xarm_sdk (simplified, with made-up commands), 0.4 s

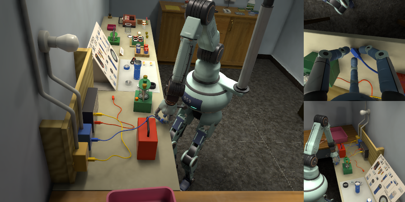R 323 4 29, -12 -26 -96, 94 29 -19, 26, tips 0 -21 146, 18 11 147, -19 10 147. Base. Camera 1160 603 874, -62 -52 -59, -69 72 10
arm.set_servo_cartesian([323.0, 4.3, 29.1, -168.5, 11.8, 109.5])
arm.set_gripper_position(158)
arm.move_thumb(0.0, -20.9, 146.1)
arm.move_index(18.4, 10.7, 147.0)
arm.move_middle(-18.8, 10.3, 147.0)
base.move(0.0, 0.0, 0.0)

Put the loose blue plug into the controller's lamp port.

arm.set_servo_cartesian([323.1, 4.1, 27.4, -168.6, 11.8, 109.5])
arm.set_gripper_position(114)
arm.move_thumb(0.0, -19.0, 145.1)
arm.move_index(13.4, 7.7, 145.0)
arm.move_middle(-13.8, 8.2, 145.0)
